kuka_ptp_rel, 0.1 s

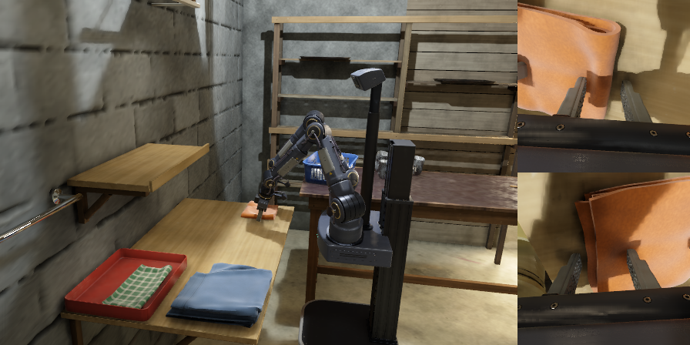R joints -39 40 -53 114 48 32 -43, 465 -184 21, 24 20 -95, 1 98 20, 57. L joints -58 53 -43 105 49 29 -12, 464 -35 22, 24 -26 -93, 1 96 -27, 43. Torso joints 418. Base. Camera 172 1816 770, 15 -95 -27, -99 -17 2

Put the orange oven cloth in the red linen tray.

R: PTP_REL {A1 0.33, A2 -0.10, A3 0.39, A4 0.01, A5 0.30, A6 -0.04, A7 -0.22}
R: GRIP(51.5)
L: PTP_REL {A1 0.43, A2 -0.21, A3 0.52, A4 0.12, A5 0.41, A6 -0.28, A7 -0.45}
